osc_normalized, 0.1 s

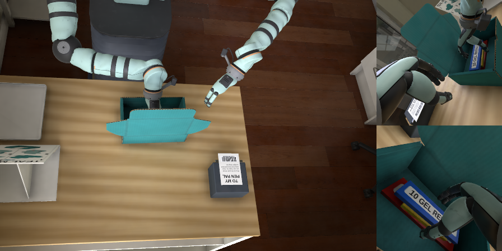R 518 83 40, 0 0 -100, 100 4 0, 67, tips 12 -1 104, 18 79 106, 3 79 106. L 482 271 153, 19 -18 -97, -72 65 -26, 25, tips 12 -20 105, 18 -58 105, 3 -58 105. Base. Camera 1066 -64 1221, -40 21 -89, 7 98 19

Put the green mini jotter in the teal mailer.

[0.000, 0.000, 0.112, 0.000, 0.000, 0.000, -0.66, 0.000, 0.000, 0.000, 0.000, 0.000, 0.000, 0.000, 0.000, 0.000, 0.000, 0.000, 0.000, 0.000, 0.000, 0.000, 0.38, 0.000, 0.000, 0.000, 0.000, 0.000, 0.000, 0.000, 0.000, 0.000, 0.000, 0.000, 0.000]
